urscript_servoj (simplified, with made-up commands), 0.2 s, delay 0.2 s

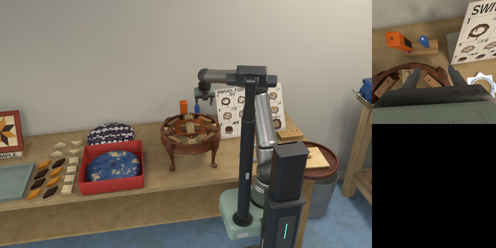R joints 1 25 30 84 -26 58 39, 619 180 254, 34 -3 -94, -7 -100 0, 70. Torso joints 408. Base. Camera -1094 515 1224, 84 -11 -53, -16 -99 -5
servoj([0.0252, 0.4416, 0.5315, 1.4685, -0.4549, 1.0196, 0.6875])
rq_move(92)
set_torso([0.408])
set_base([0.000, 0.000, 0.0000])

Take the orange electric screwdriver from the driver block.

servoj([-0.1946, 0.6463, 0.4789, 1.1075, -0.5672, 1.1460, 0.7750])
